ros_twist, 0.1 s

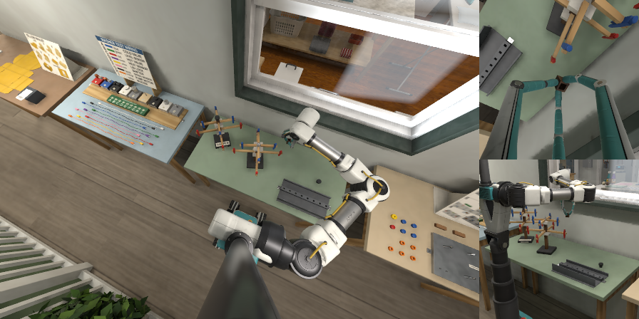R 589 -74 324, 17 4 -98, 95 24 18, 15, tips 0 -9 197, 15 6 199, -16 7 199. Base. Camera 37 14 1180, 35 15 -92, 39 -92 -1

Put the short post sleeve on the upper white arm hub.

twist: {linear: {x: -0.094, y: 0.233, z: 0.018}, angular: {x: 0.03, y: -0.05, z: 0.17}}
gripper: {position: 0.000}
thumb: {thumb_x: 0.000, thumb_y: 0.000, thumb_z: 0.000}
index: {index_x: 0.000, index_y: 0.000, index_z: 0.000}
middle: {middle_x: 0.000, middle_y: 0.000, middle_z: 0.000}
cmd_vel: {linear: {x: 0.000, y: 0.000}, angular: {z: 0.00}}
